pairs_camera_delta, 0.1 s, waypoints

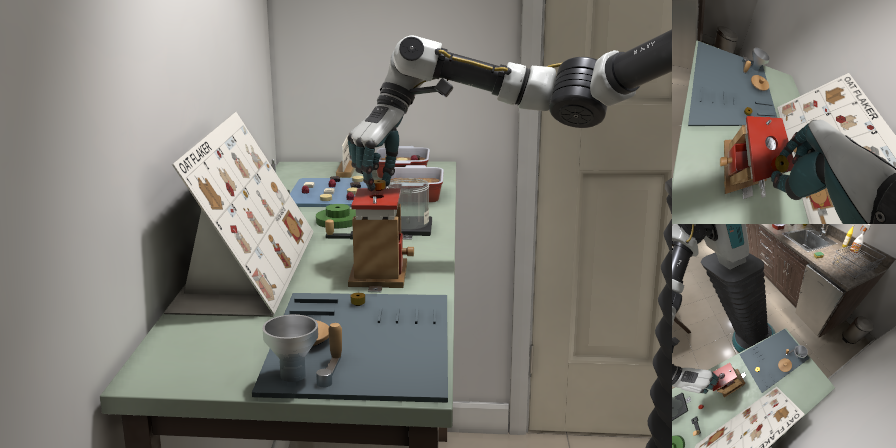R 79 -79 1607, 4 95 32, -72 25 -64, 10, tips 15 29 124, 15 66 126, 6 43 74, -10 41 66, -21 39 60. Base. Camera 609, -4 -95 -32

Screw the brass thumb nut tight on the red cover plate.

position x=-1 y=+1 z=-2 rotation rx=+0.3 ry=-0.6 rz=-0.1 grip=-10 thumb thumb_x=+0 thumb_y=+4 thumb_z=-1 index index_x=+1 index_y=-6 index_z=-1 middle middle_x=+0 middle_y=+0 middle_z=+0 ring ring_x=+0 ring_y=+0 ring_z=-1 little little_x=+0 little_y=+0 little_z=-1 | base forward=+0 left=-1 turn_left=+0.0
